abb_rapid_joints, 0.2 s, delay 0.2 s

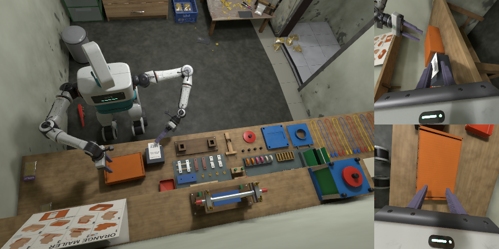R joints 106 20 -87 74 -82 88 -33, 571 -60 892, 20 16 -97, 98 -5 20, 60. L joints 66 97 -83 118 -11 31 -165, 452 256 842, 55 -78 -28, -42 3 -91, 29. Torso joints 167. Base. Camera 927 197 2326, -34 18 -92, 23 97 10
T_ROB_R: MoveAbsJ [105.8,20.2,-86.7,73.8,-82.5,88.2,-33.4], vmax, fine, tool0;
T_ROB_R: g_MoveTo 60.1;
T_ROB_L: MoveAbsJ [65.5,96.7,-82.6,118.5,-10.7,30.7,-165.2], vmax, fine, tool0;
T_ROB_L: g_MoveTo 28.7;
Set_torso [167.0];
Set_base [0.0,0.0,0.0];

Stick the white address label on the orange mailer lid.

T_ROB_R: MoveAbsJ [104.6,19.2,-84.0,59.5,-79.5,88.6,-45.2], vmax, fine, tool0;
T_ROB_R: g_MoveTo 6.1;
T_ROB_L: MoveAbsJ [65.5,96.3,-81.7,118.9,-11.7,29.7,-163.6], vmax, fine, tool0;
T_ROB_L: g_MoveTo 12.7;
Set_base [-0.1,-0.1,0.0];
